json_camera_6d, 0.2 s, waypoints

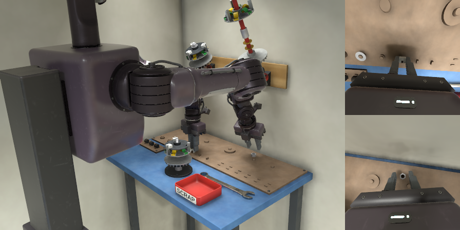R 334 124 1384, 34 71 62, 78 15 -60, 33. L 92 140 1457, 5 95 31, 61 22 -76, 18. Base. Camera 1472, -5 -95 -31
{"right": {"position": [0.334, 0.124, 1.384], "rotation": [0.524, -0.687, 0.504, 0.782, 0.155, -0.603], "gripper": 0.033}, "left": {"position": [0.092, 0.140, 1.457], "rotation": [0.790, -0.230, 0.569, 0.612, 0.217, -0.761], "gripper": 0.018}, "base": [0.000, 0.000, 0.000]}

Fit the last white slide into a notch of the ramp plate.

{"right": {"position": [0.334, 0.124, 1.384], "rotation": [0.524, -0.687, 0.504, 0.782, 0.154, -0.603], "gripper": 0.033}, "left": {"position": [0.091, 0.121, 1.445], "rotation": [0.745, -0.245, 0.621, 0.665, 0.199, -0.720], "gripper": 0.000}, "base": [0.000, 0.000, 0.000]}
